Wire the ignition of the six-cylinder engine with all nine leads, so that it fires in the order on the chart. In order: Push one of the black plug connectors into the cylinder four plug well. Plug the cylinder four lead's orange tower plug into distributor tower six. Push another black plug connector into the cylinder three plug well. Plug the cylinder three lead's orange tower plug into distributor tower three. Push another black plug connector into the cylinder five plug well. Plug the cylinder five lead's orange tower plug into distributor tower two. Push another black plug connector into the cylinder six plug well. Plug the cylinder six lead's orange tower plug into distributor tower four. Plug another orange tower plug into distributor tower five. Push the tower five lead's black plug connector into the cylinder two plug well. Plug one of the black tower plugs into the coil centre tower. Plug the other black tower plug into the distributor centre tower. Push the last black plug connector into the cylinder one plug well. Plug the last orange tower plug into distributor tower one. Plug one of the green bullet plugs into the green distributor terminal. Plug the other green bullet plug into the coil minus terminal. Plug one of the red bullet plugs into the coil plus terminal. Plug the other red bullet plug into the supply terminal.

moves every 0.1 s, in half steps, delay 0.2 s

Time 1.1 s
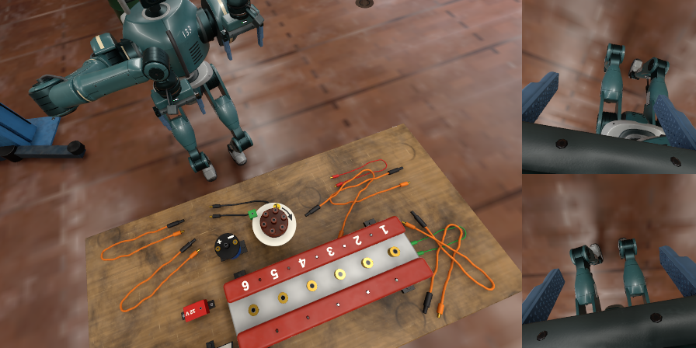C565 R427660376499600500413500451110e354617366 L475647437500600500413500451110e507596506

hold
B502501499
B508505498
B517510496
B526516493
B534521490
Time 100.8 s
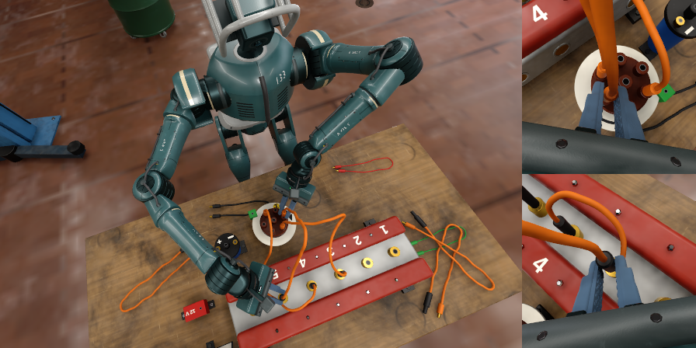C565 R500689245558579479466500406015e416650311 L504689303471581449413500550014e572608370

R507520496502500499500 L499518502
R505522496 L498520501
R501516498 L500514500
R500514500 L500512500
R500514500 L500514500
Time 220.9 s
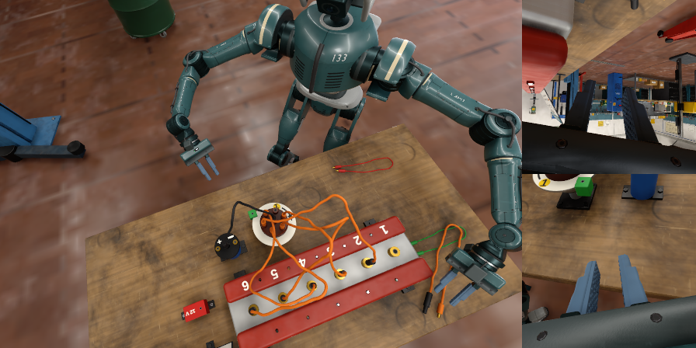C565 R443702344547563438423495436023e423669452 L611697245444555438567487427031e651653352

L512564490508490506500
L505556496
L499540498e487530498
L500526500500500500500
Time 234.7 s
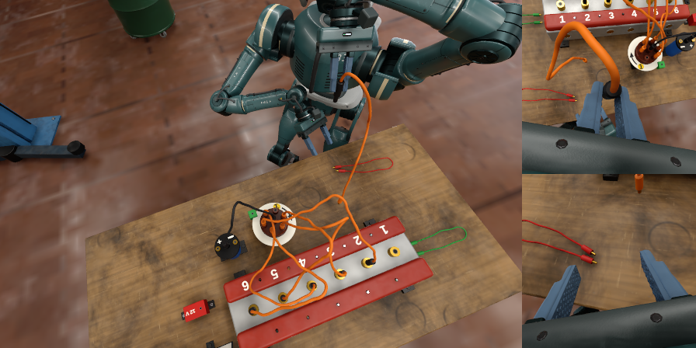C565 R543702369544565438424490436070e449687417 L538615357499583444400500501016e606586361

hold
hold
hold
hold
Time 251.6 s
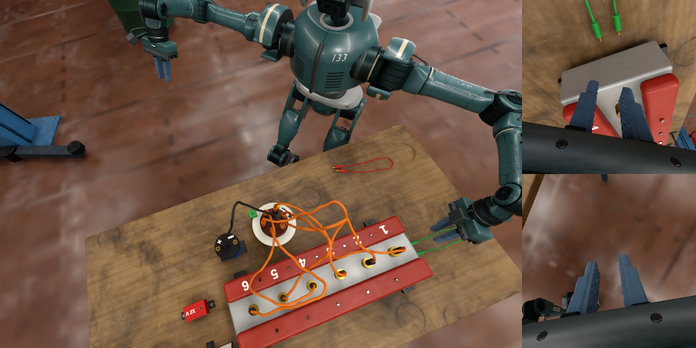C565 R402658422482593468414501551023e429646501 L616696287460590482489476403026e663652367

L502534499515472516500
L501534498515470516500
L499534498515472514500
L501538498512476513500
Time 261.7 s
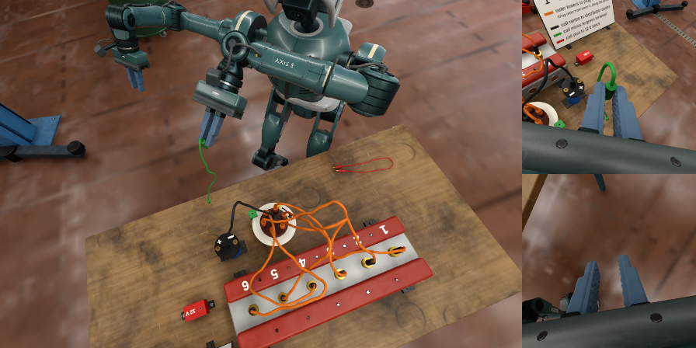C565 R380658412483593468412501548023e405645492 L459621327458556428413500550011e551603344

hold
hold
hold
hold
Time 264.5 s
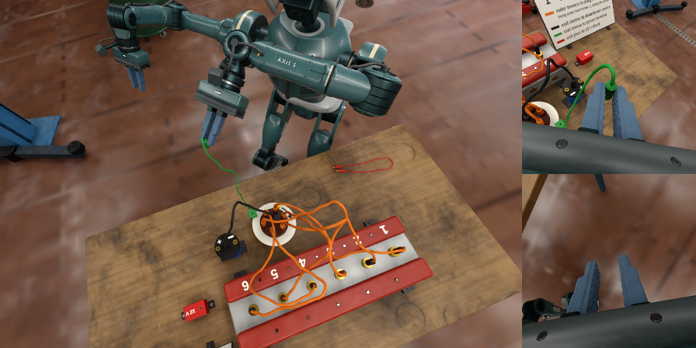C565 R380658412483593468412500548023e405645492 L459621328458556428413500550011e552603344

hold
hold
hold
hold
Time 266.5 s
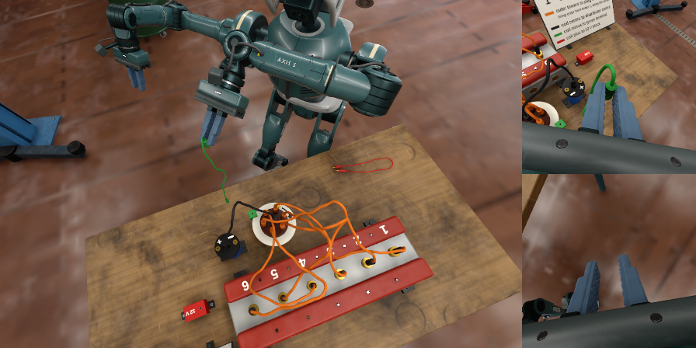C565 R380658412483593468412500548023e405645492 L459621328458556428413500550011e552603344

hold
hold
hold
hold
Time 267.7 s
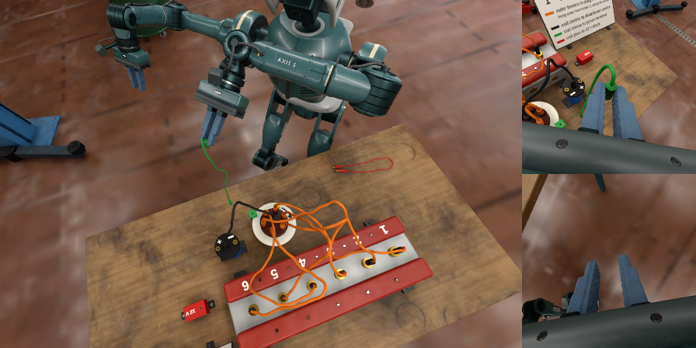C565 R380658412483593468412500548023e405645492 L459621328458556428413500550011e552603344

hold
hold
hold
hold
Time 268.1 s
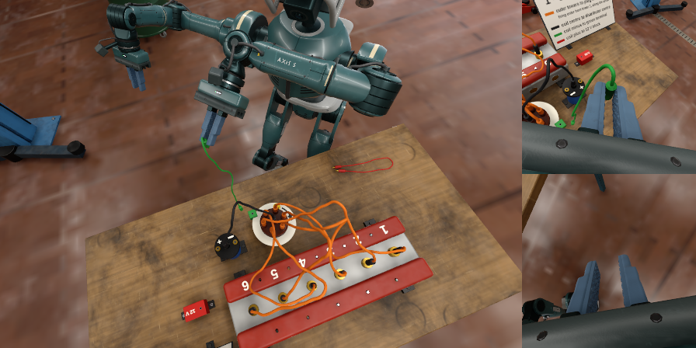C565 R380658412483593468412500548023e405645492 L459621328458556428413500550011e552603344

hold
hold
hold
hold
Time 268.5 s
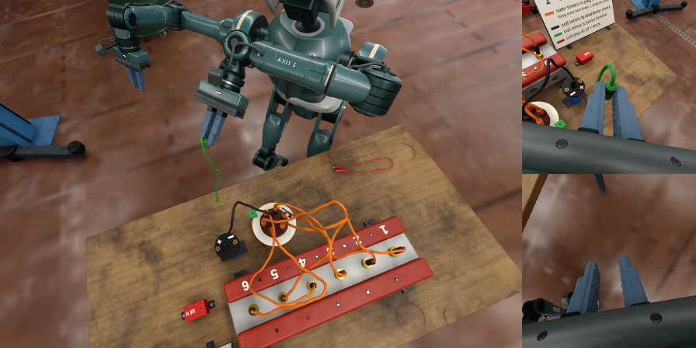C565 R380658412483593468412500548023e405645492 L459621328458556428413500550011e552603344

hold
hold
hold
hold
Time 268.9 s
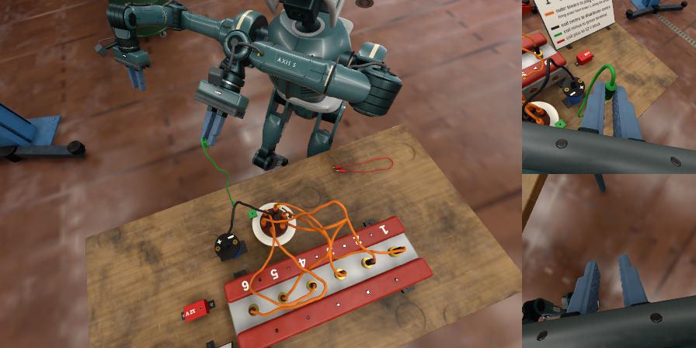C565 R380658412483593468412500548023e405645492 L459621328458556428413500550011e552603344

hold
hold
hold
hold
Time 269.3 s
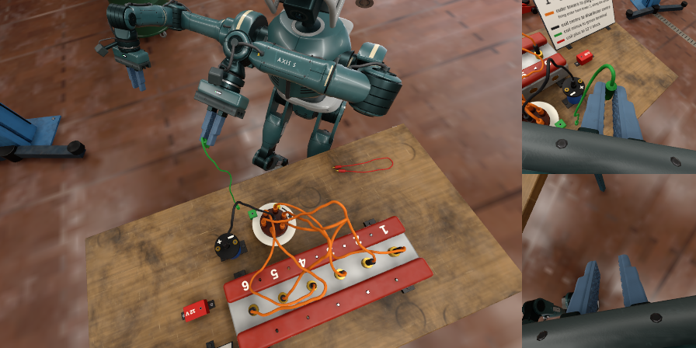C565 R380658412483593468412500548023e405645492 L459621328458556428413500550011e552603344

hold
hold
hold
hold
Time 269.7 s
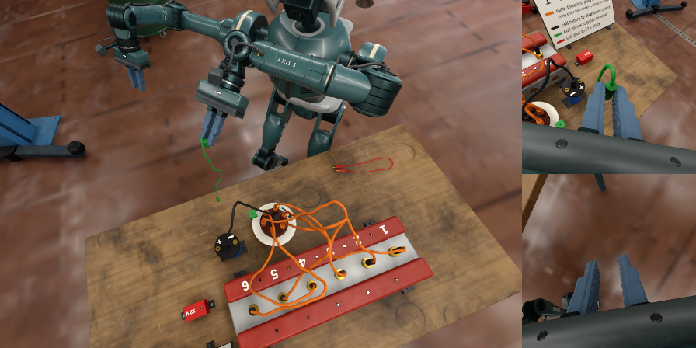C565 R380658412483593468412500548023e405645492 L459621328458556428413500550011e552603344

hold
hold
hold
hold
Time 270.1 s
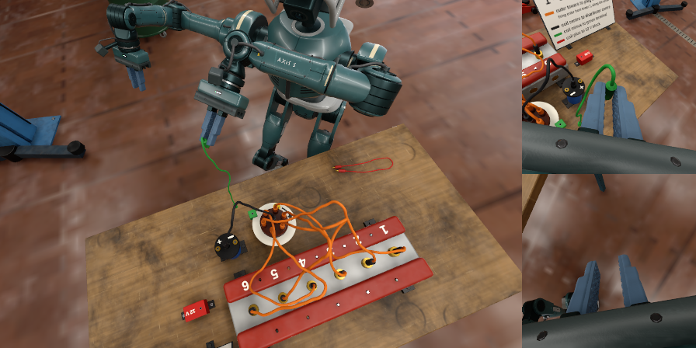C565 R380658412483593468412500548023e405645492 L459621328458556428413500550011e552603344

R503502495501496502500 L493506498
R505506490503492503500 L486514494
R508512479506486507500 L472528490
R511516467509478508500 L460540485
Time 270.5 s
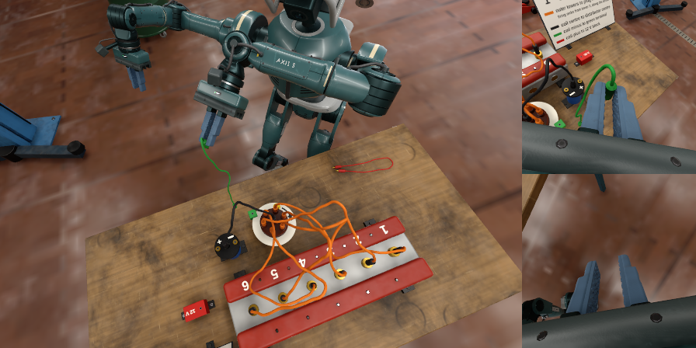C565 R381658412483593468411500546023e405645492 L458622327458556428413500550011e552603344

R515520460510472512500 L451548482
R518520455510468512500 L446552481
R520520454510468514500 L447552483
R518520455512468513500 L446552481
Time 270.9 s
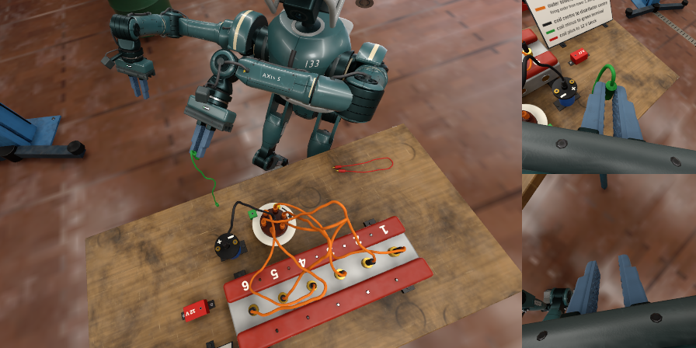C565 R383662404482594471405491530023e402648486 L449631324459556428413500550011e545607344

R518522455512468513500 L446552481e455528511
R516522456510468512500 L449552482
R518522455510468514500 L464552492498504501500
R517522453512468513500 L484556503500508500500
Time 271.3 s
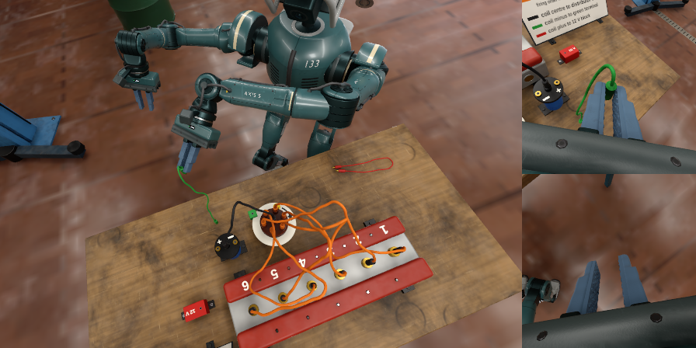C565 R387666395480594474402480505023e399653474 L438642320459556428413500550011e535614345

R519520452512468513500 L514558519501514502500
R520520454510468514500 L541564533500518500500e549510462
R518520455510468514500 L558566545500520500500e559508461
R518520455510468514500 L561568549502522499500e558514464
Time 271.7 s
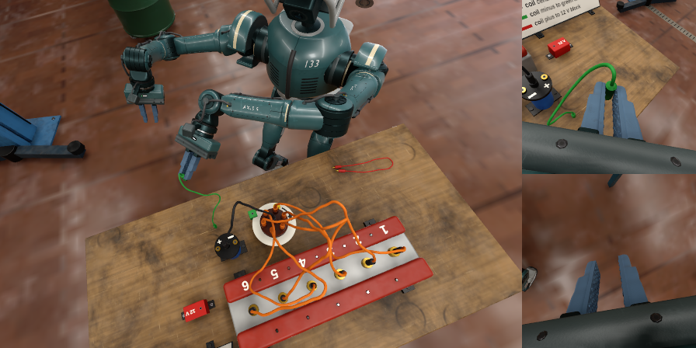C565 R391671385477595477406472480023e397656463 L436654322453555431417500556011e534620343

R517520453510468514500e501496460 L561570549501522498500
R517520453510468514500e501488462 L563568548501522498500
R518520455510468514500 L563566550502522499500
R517522453510468514500 L561566549500522500500
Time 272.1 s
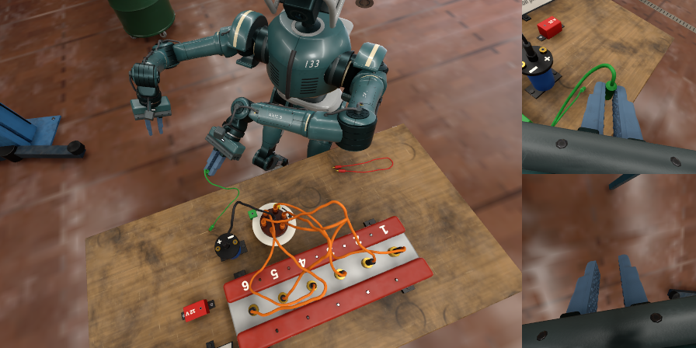C565 R395675375473594479417466455023e397657454 L449669332443556440427500569011e546623335

R517522453512468513500 L555560544500520500500
R517520453512468513500 L549554537500516500500e535524483
R517520453510468514500 L533538528500512500500
R517520453510468512500 L520522517
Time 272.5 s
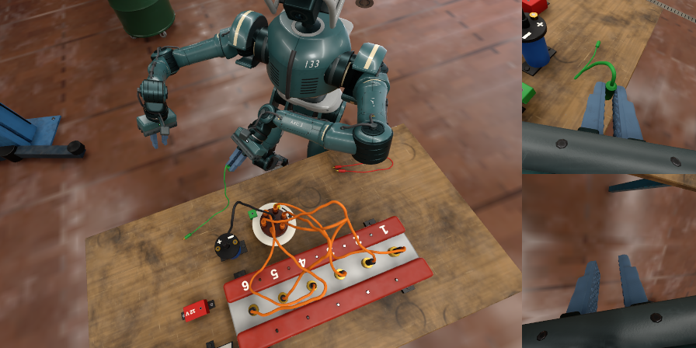C565 R398680365469593480434464434023e398657444 L462682342434555449439500579011e556629330

R517522453510468512500 L509510508501502498500
R517520453510468514500
R519520452510468514500
R517520453510468514500
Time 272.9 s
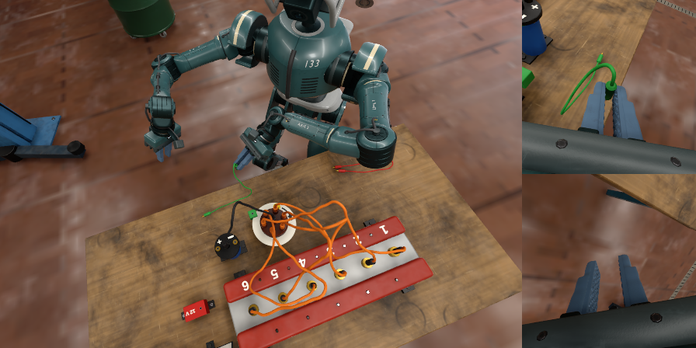C565 R402684355466592480455465418023e401658435 L466686345432556452442500582011e559632328

R517520453510468514500
R518520455510468514540
R518518455510468514540
R517520453510468514540
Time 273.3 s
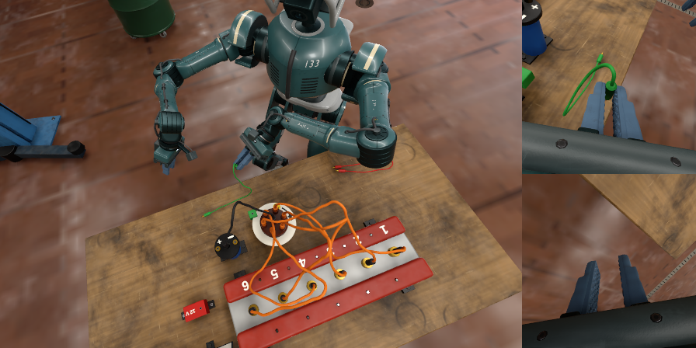C565 R406689344462590478480469407023e404658426 L466686345432556452442500582011e559632328

R518520451510466514537
R518520451510466514500
R519520452510468514500
R519520452512468513500
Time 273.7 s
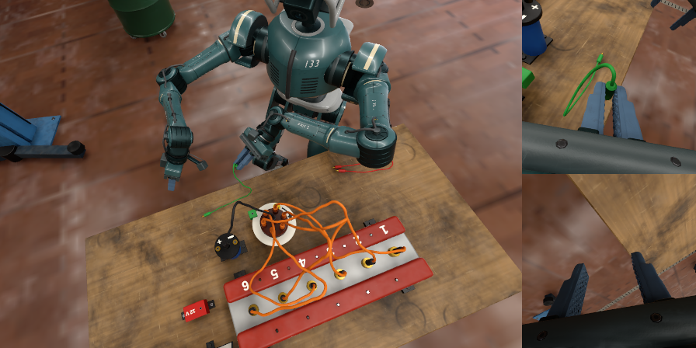C565 R409693334459588476506477403055e408658418 L466686345432556452442500582011e559632328

R517520453510468512500
R517520453510468512500
R518520455510468514500
R520520454510468514500
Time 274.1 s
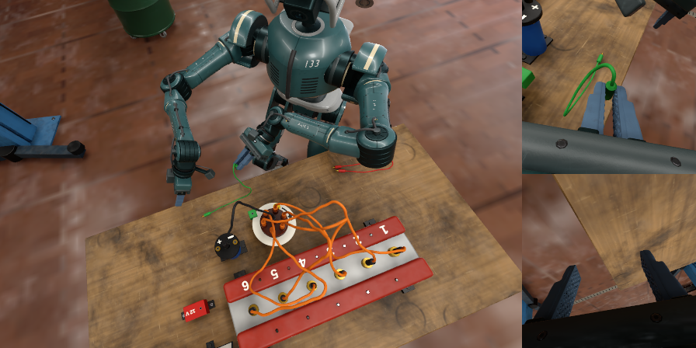C565 R413697324457586473531486406070e413658411 L466686345432556452442500582011e559632328

R516520457510472512500
R514518464507476510500
R510512476504484507500
R507508488503490503500
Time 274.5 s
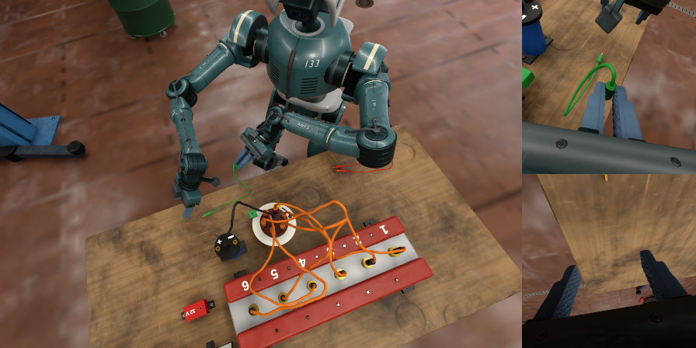C565 R417702315455585471552498415070e420658403 L466686345432556452442500582011e559632328

R503504495
hold
hold
hold
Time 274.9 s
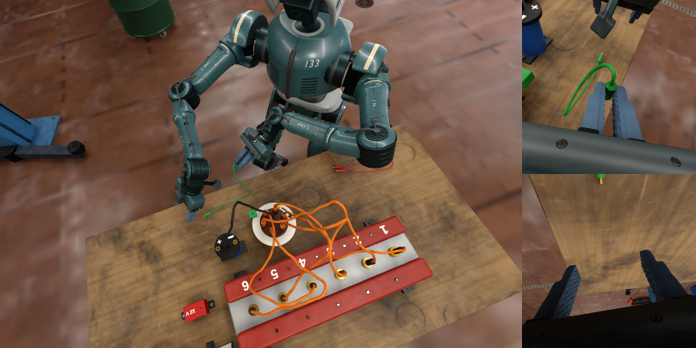C565 R418703312455584469557501418070e422659401 L466686345432556452442500582011e559632328

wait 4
R501504502499502496462
R501506504498504492500
R502510506496508487500
R502514508494512479500
R503518510492514473500
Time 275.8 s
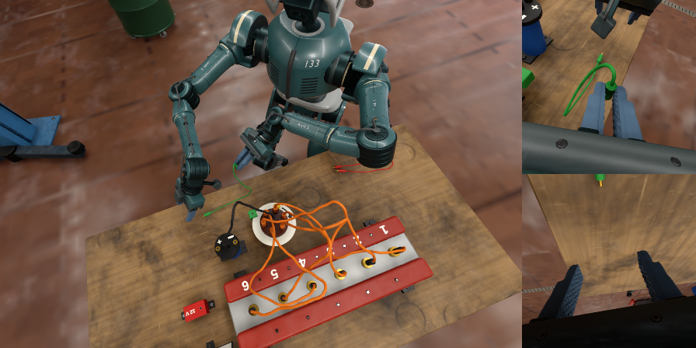C565 R418704312457585469556498417059e422659402 L466686345432556452442500582011e559632328

R501518510491516471500
R501520510491516469500
R501518510491518469500
R503518511491518469500
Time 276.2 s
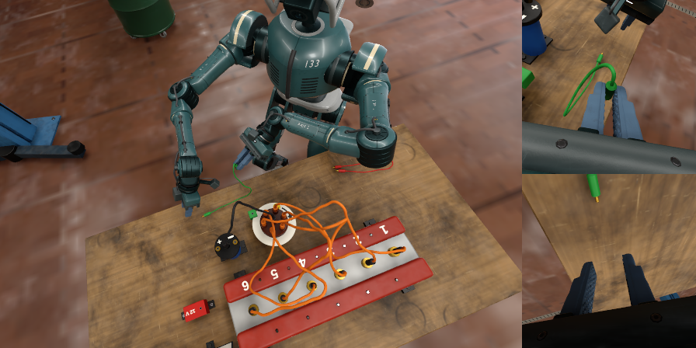C565 R419707314470590468546484413032e419662405 L466686345432556452442500582011e559632328

R503518510491516469500
R503518510491516469500e483516528
R501518510491516469500
R503516510491518469500
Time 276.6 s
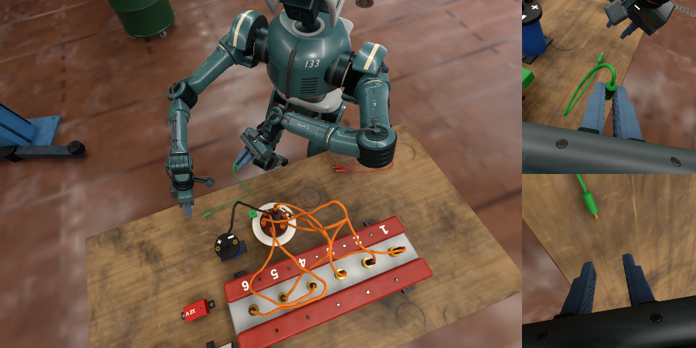C565 R419711317486592464529469409032e416667410 L466686345432556452442500582011e559632328

R503518510491518469500
R503518510491516471500
R506518507492514473500
R511522503494510479500
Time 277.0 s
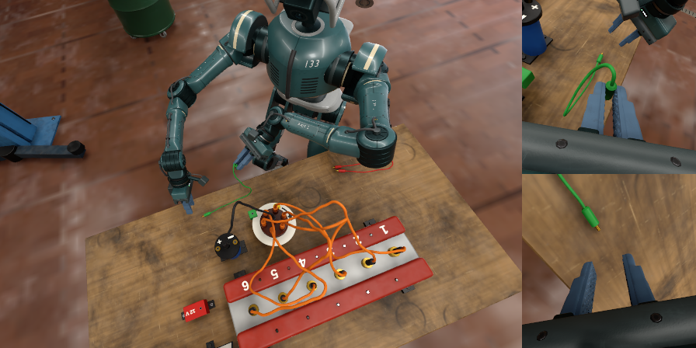C565 R420715319502591459509459409032e413671416 L466686345432556452442500582011e560632328

R516524497496508487500
R515520495498504494500
R513516494
R508508498
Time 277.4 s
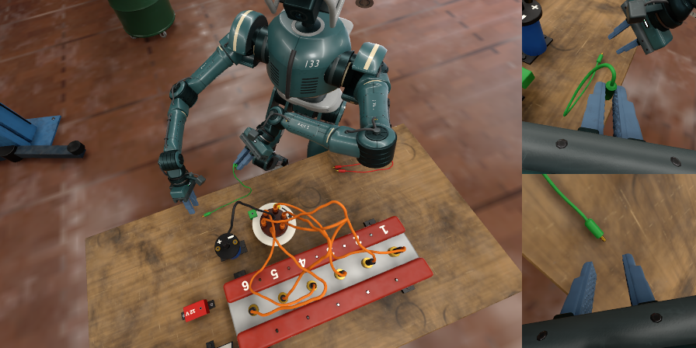C565 R422720319512588454494454411032e413676419 L466686345432556452442500582011e560632328

R504504499500500500500
R500500500
hold
hold
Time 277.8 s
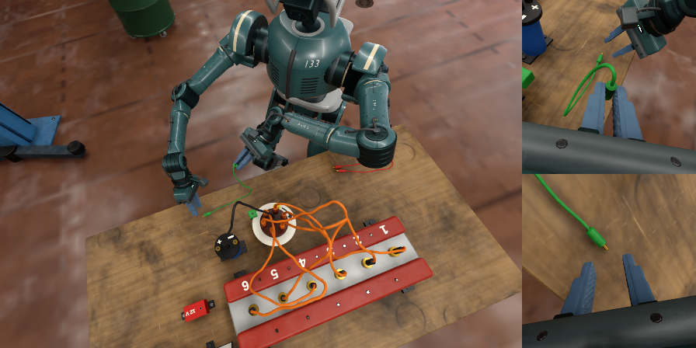C565 R424722319513588453493454411032e414677419 L466686345432556452442500582011e559632328

R500500500501498502500
R500500500502494506500
R504500499503488511500
R506498498503484516500
R505498496504480520500
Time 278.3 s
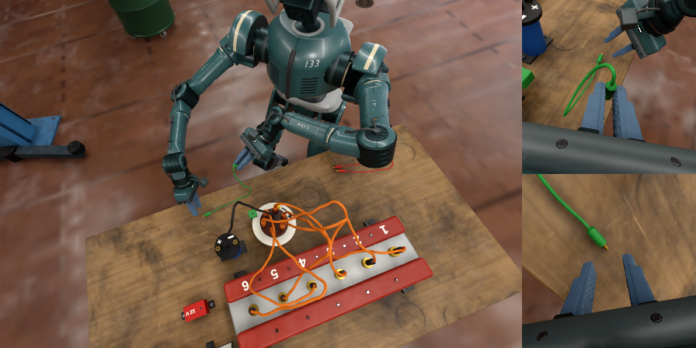C565 R424722319512588454496454411032e414677419 L466686345432556452442500582011e559632328

R505498496505478524500
R507498496506476525500
R507496496506474525500
R507498496506476525500
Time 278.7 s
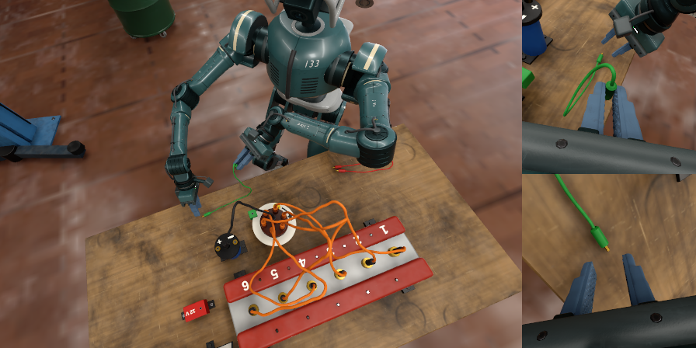C565 R425722318506591458515458410032e415675415 L466686345432556452442500582011e559632328

R505496494506476525500
R507498496506476525500
R507496494506476525500
R507496494505476524500
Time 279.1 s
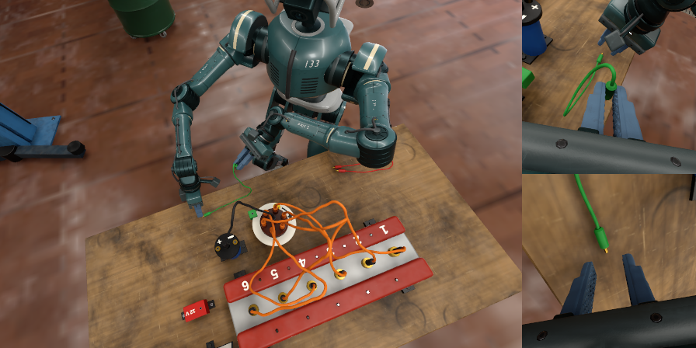C565 R426721317496593462538467414032e416672412 L466686345432556452442500582011e559632328

R505496494507476523500
R505496496506476525500
R507496496506476525500
R505498494505476524500
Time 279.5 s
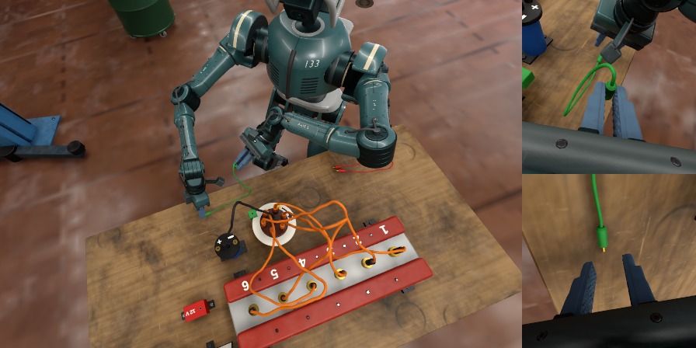C565 R427720316486593465558479422032e418670408 L466686345432556452442500582011e559632328

R505498494504478522500
R506504498504482520500
R506510500504486513500
R504512501502492508500
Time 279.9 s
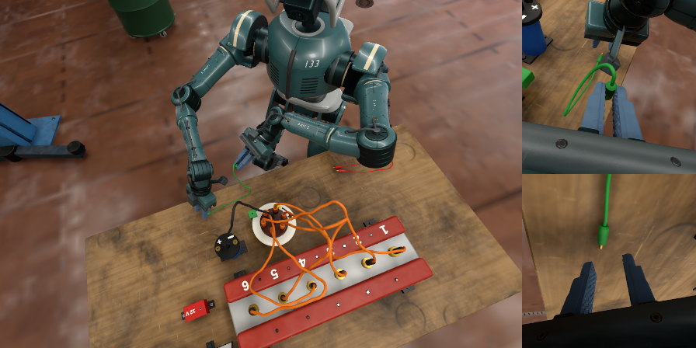C565 R428720315476590465574494433032e420668406 L466686345432556452442500582011e559632328

R502510501
R502508501
R501504502
hold
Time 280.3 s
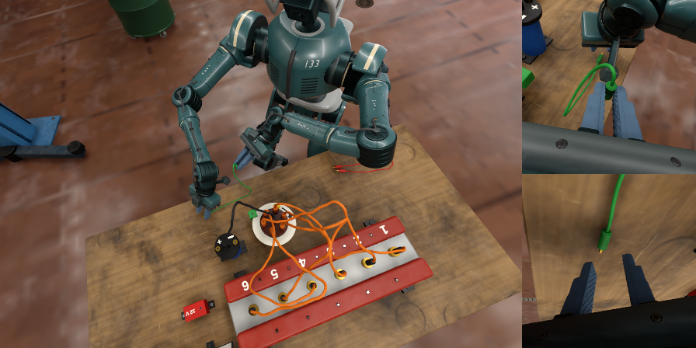C565 R429721315472589465579500438032e421668405 L466686345432556452442500582011e559632328

hold
R500500500500502500492 L509506502
R500500500499506502500 L520512504
R502498501495512506500 L538522507
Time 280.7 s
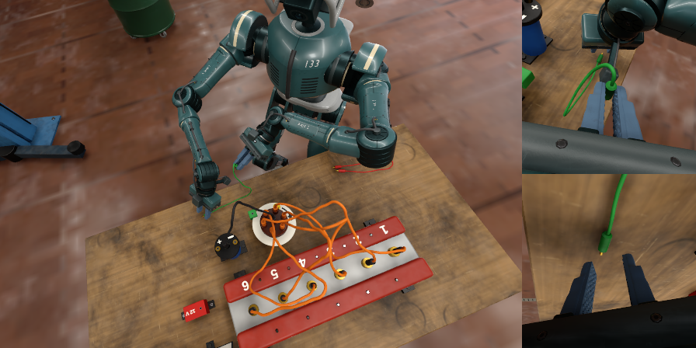C565 R429722315472589465578500438032e421668405 L466686345432556452442500582011e559632328

R503496503494516508500 L553530511
R503496503492520509500 L560534513e535520492
R503496503491524511500 L556532512e535518492
R503496503491526511500 L542526508e527516494
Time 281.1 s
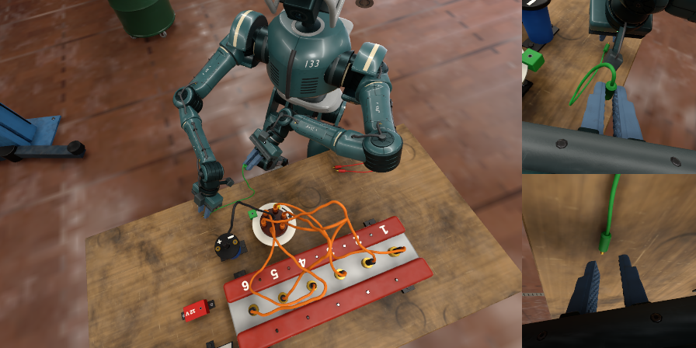C565 R430721316464587465572501431024e421669405 L475691347432556452442500582011e564635327

R503496503491526511500 L526518505500500500500e516512497
R501496504491526511500 L513508502
R502496506491526511500
R504500505493522511500
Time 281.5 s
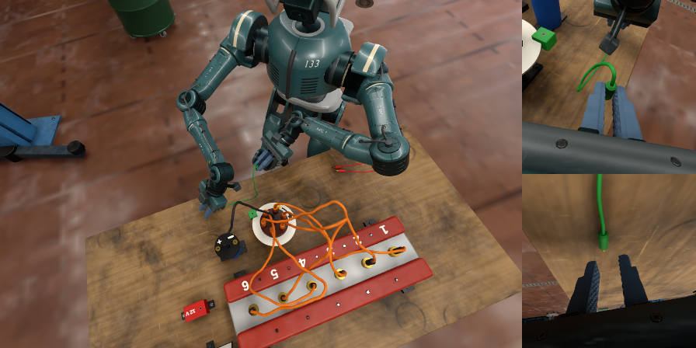C565 R430720316451580467558501418024e424669402 L483696349432556452443500582011e570638326

R501502504494516508500e515498487
R501504502495510506500
R498504501499506502500
hold
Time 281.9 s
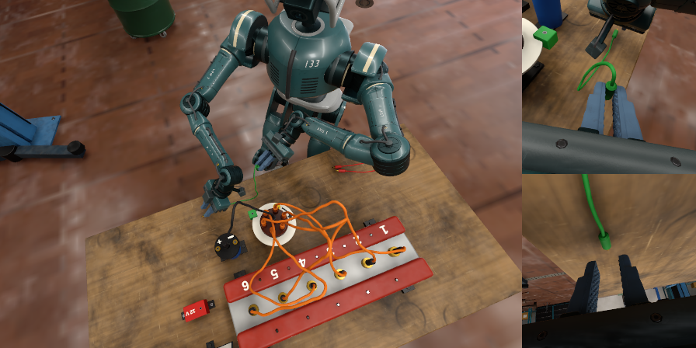C565 R431720317441575470545500411024e428670399 L483696349432556452442500582011e570639326

R500500500500500500500
hold
hold
R500510500
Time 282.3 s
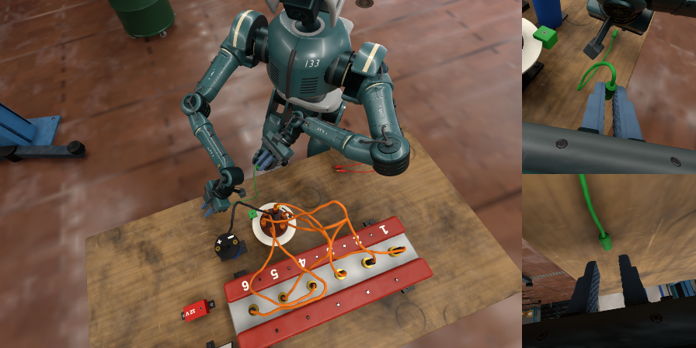C565 R431721317440574471544500410024e429670399 L483696349432556452442500582011e570639326

R499518498500502500500
R501524498
R499526498
R500524500
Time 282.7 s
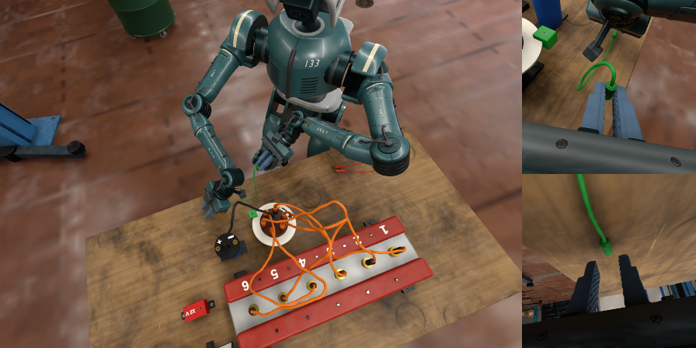C565 R430723317440574471543500410024e429671399 L483696349432556452442500582011e570639326

R500516500
R500508500
hold
hold
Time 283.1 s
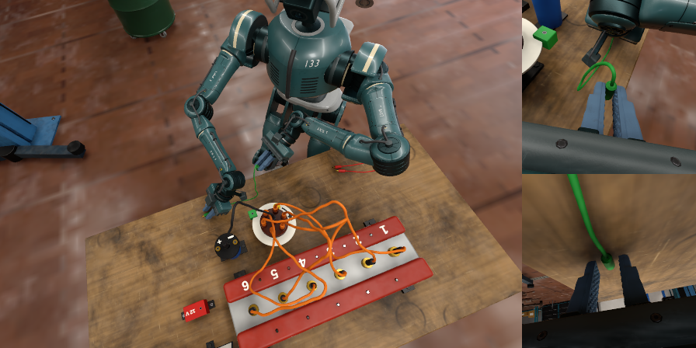C565 R430728317440574471543500410024e431673398 L483696349432556452442500582011e570639326

R500500500502500499476
hold
hold
hold
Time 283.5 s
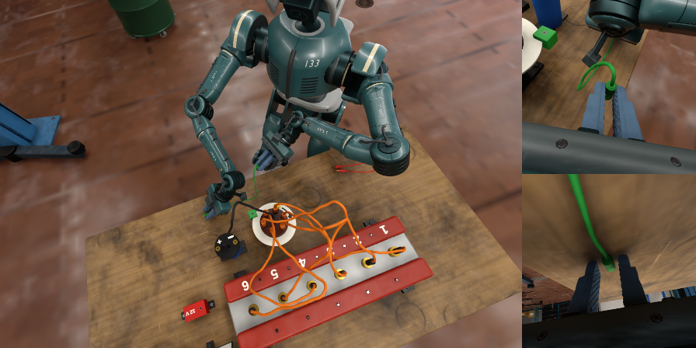C565 R430728317440575472543501410018e431673398 L483696349432556452442500582011e570639326

hold
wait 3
R500490500 L499500498
R500478500 L499500496
R500458500498500499500 L499498490500496500500
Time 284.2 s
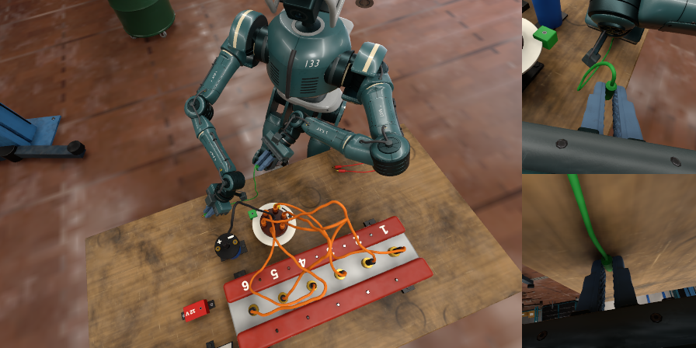C565 R431728317440575472543501410010e431673398 L483696349432556452442500582011e570639326

R502444499497502497500 L499496482502494499500
R506438498497506490500 L496496478502494499500
R511440497495510485500 L496496474502492499500
R515448495492514480500 L496496474500492500500
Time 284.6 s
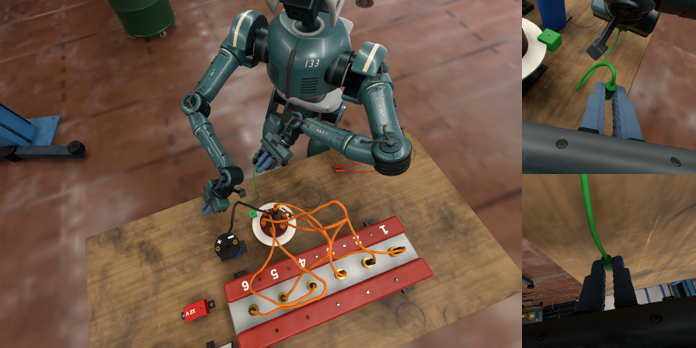C565 R431718317441575471542498409010e429670399 L483696346434556451440499580011e571638326

R517454495491518476500 L494496475499492498500
R519458494489520472500 L495498476501494498500
R519460494489518470500 L495498476502494499500
R517462495489518472500 L497498476502492499500e504492499
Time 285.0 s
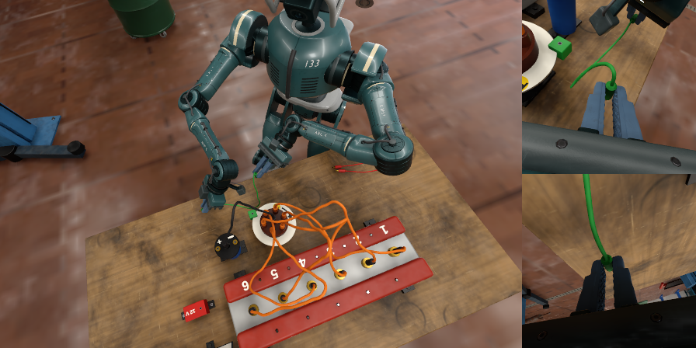C565 R434707316450582473531487406010e428666398 L482695340437557447436500577011e571638326

R516462497489518472500 L499498475500492500500e499492502
R515464495489520472500 L499498475500492500500
R513466494491520471500 L497498476500492500500
R514468492491520469500 L495496476500490500500
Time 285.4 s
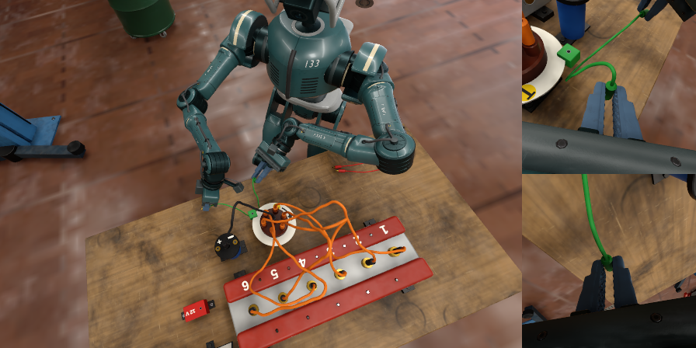C565 R438699315465589471513474404010e428664398 L481695335440558445432499573011e572637326

R514472490489520470500e496492501 L498498480500490500500
R513476488489520472500 L498498480500492500500
R513476488489518472500 L496498480498492501500
R515476489491518471500 L496498478498492501500
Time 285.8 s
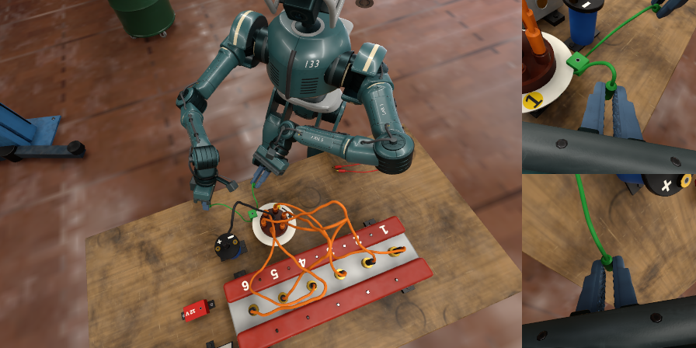C565 R441692313480593468492466406010e427663397 L480694330444558441427499568011e571637326

R515476489491520471500 L496496478498492501500
R520476490491520471500 L495496476498490501500
R520476490491520471500 L494498475498490501500e488492502
R520474492491522471500 L494498475498492501500e496494499
